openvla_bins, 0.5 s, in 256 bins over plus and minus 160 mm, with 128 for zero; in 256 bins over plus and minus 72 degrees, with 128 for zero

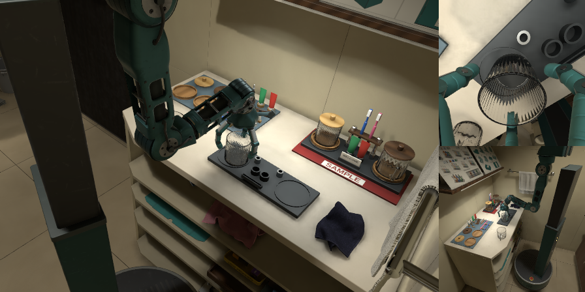R 63 -5 1185, -8 77 64, -38 57 -73, 104, tips 0 -60 152, 52 30 152, -52 30 152. Base. Camera 821, 8 -77 -63

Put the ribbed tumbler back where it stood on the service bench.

128 130 130 128 128 128 161 128 133 128 124 126 128 132 126 128 128 128 128
